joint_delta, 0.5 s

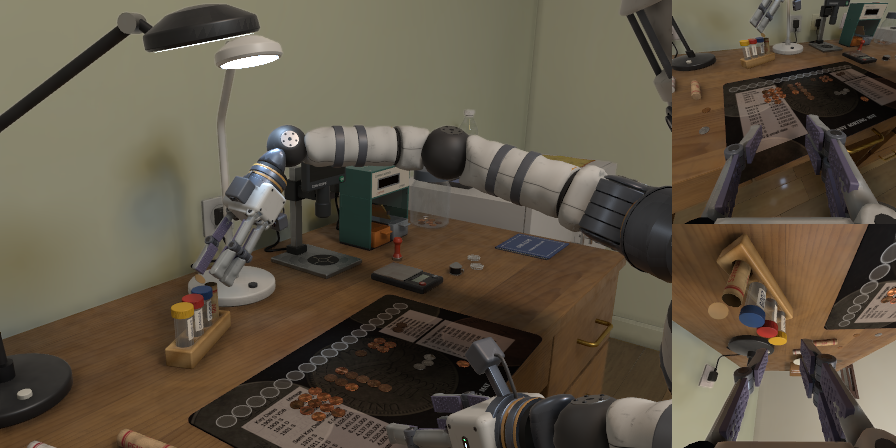R joints 136 55 66 55 134 58 132, 628 -383 144, 57 42 -71, -60 80 -1, 41. L joints 137 41 52 123 2 4 92, 419 -26 75, 27 -84 -47, -95 -31 0, 55. Torso joints 360. Camera 641 505 474, -21 -93 -29, -97 22 0

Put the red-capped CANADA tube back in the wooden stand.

R629652442799376456666500 L501499500500500501500500
